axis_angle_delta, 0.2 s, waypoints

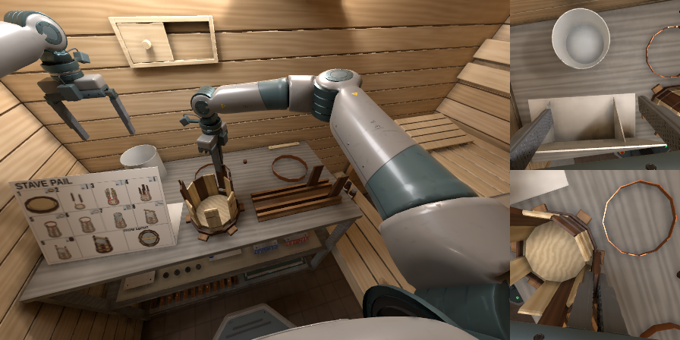R 636 1 1044, 0 0 -100, 87 -50 0, 7. L 723 335 1198, 0 0 -100, 0 -100 0, 128. Base. Camera 137 -18 1508, 69 -17 -71, -24 -97 0

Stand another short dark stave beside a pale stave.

right position: -1.0 0.6 -1.5; gripper: 0.0
left position: 0.0 0.0 0.0
base: 0.0 0.0 0.0
